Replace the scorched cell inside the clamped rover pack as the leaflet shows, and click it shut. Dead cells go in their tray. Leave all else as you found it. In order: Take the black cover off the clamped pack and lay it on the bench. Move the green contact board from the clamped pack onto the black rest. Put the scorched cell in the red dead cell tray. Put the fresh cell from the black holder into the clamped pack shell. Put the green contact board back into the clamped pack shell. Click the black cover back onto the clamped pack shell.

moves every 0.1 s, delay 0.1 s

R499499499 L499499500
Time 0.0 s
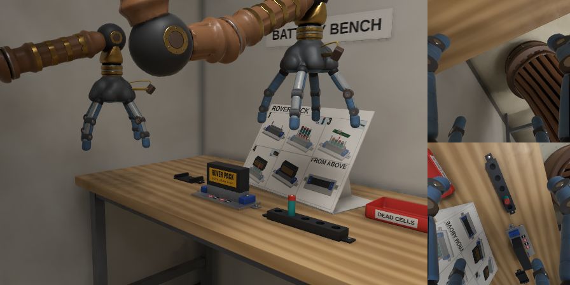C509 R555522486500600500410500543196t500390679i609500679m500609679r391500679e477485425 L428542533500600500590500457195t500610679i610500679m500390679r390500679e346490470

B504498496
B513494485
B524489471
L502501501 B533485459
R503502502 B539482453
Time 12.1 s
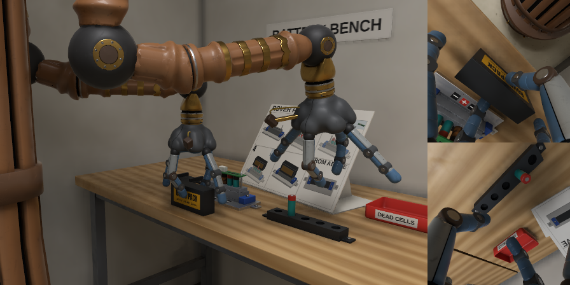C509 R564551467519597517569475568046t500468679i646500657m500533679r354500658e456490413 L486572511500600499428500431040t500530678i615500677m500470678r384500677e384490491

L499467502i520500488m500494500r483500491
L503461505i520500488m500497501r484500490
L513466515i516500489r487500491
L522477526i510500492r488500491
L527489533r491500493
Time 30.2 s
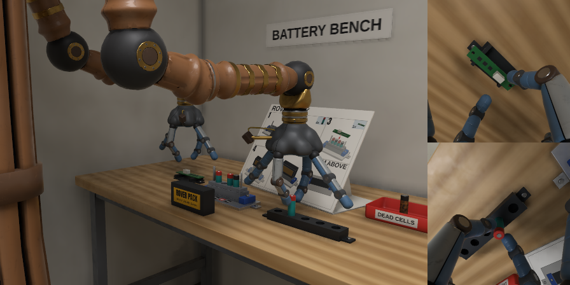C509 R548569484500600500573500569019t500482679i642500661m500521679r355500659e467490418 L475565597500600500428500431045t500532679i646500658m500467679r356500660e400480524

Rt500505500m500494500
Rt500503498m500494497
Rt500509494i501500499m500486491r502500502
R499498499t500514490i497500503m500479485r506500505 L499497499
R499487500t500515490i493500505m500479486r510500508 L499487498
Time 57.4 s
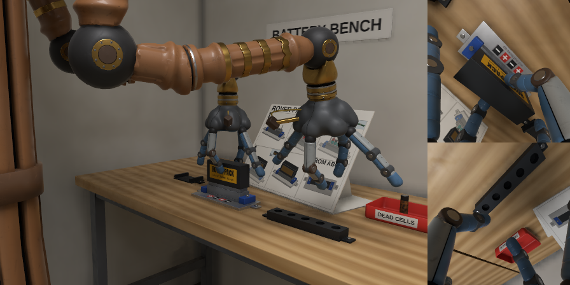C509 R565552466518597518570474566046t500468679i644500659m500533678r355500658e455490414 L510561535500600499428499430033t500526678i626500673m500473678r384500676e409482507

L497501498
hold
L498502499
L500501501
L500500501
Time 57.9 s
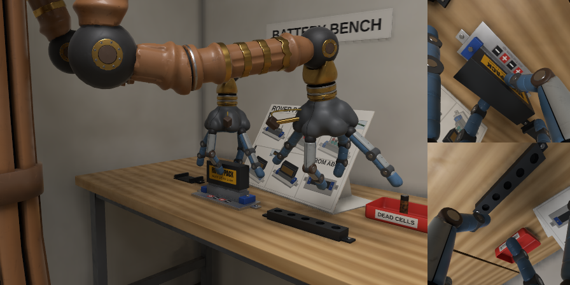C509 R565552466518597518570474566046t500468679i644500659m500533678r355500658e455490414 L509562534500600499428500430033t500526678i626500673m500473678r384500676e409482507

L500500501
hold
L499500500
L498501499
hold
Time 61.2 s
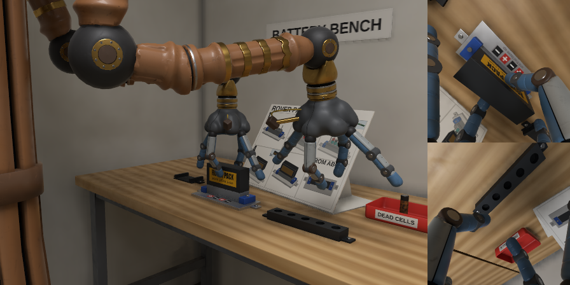C509 R565552466518597518570474566046t500468679i644500659m500533678r355500658e455490414 L509564535500600499428500430037t500528679i626500673m500471679r384500676e409482507

Lt500503499i502500499m500498499r498500499
Lt500510500i509500494m499491500r487500494
L499498500t500514501i512500492m499485500r483500491
L499489500t500513500i515500489r480500488
L498477500500501500500t500507500i510500492m500492500r484500489
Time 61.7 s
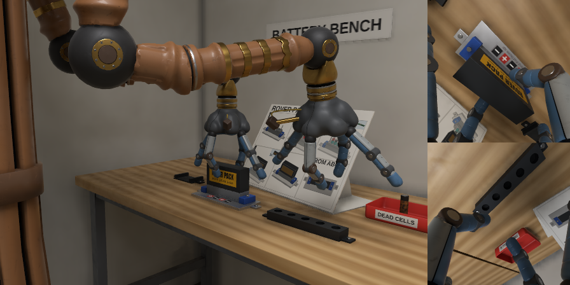C509 R565552466518597518570474566046t500468679i644500659m500533678r355500658e455490414 L509563535500600499428499430060t500540679i634500668m500460679r370500670e409482507

L494466500501501500500t500503500i509500492r488500491
L488460502r493500494
L473467504i504500496
L459478506r497500497
L452484507r496500496
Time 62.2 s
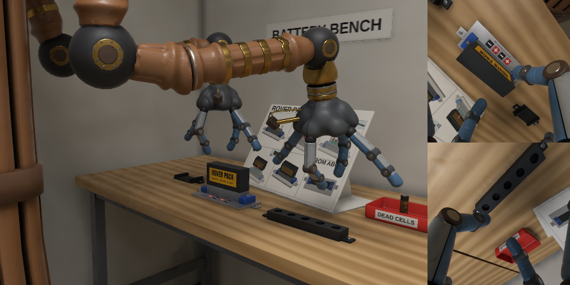C509 R565552466518597518570474566046t500468679i644500659m500533678r355500658e455490414 L501546536501600500427501431069t500544679i645500658m500455679r357500661e403484505

L453486507
L461490506
L472493504r497500497
L485496502
hold
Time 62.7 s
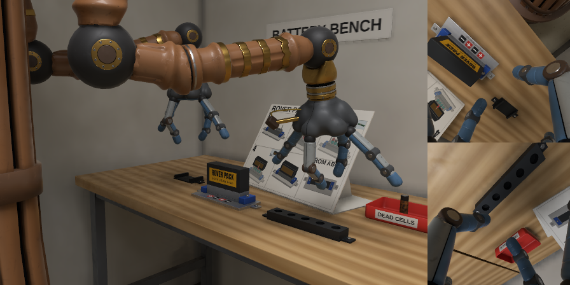C509 R565552466518597518570474566046t500468679i644500659m500533678r355500658e455490414 L482540539501600500428501431069t500544679i646500657m500455679r358500661e388489497

Lr497500497
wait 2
Lr497500497
hold
Lr497500497
Lr497500497
Lr497500497
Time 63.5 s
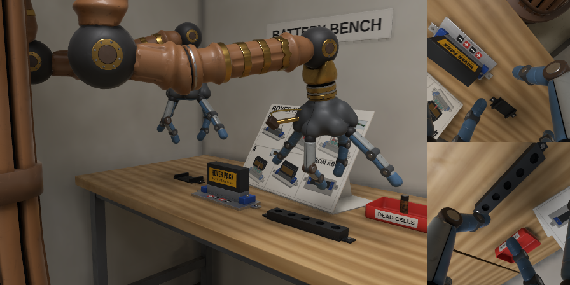C509 R565552466518597518570474566046t500468679i644500659m500533678r355500658e455490414 L481540539500600500428500431069t500544679i646500657m500455679r361500664e387489497

Lr497500497
hold
Lr495500496
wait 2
Lr495500496
Lr495500496
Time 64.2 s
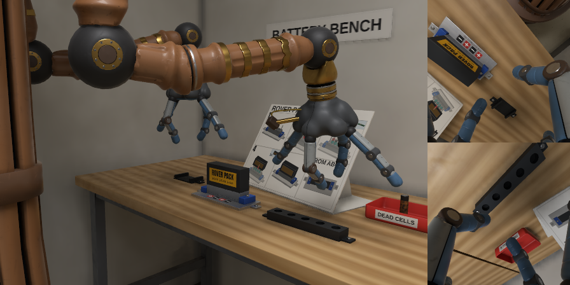C509 R565552466518597518570474566046t500468679i644500659m500533678r355500658e455490414 L481540539500600500428500431069t500544679i646500657m500455679r359500662e387489497

hold
hold
hold
Lr498500498
hold
hold
hold
Lr497500497
done
